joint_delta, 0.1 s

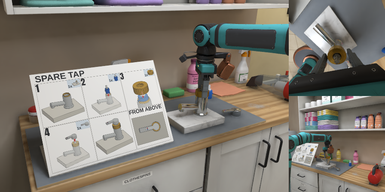R joints -11 2 92 0 86 124, 671 121 134, 1 0 -100, 93 -38 1, 63. Base. Camera -144 729 486, 86 -37 -35, -40 -92 0

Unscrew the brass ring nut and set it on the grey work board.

R500501499500503832500
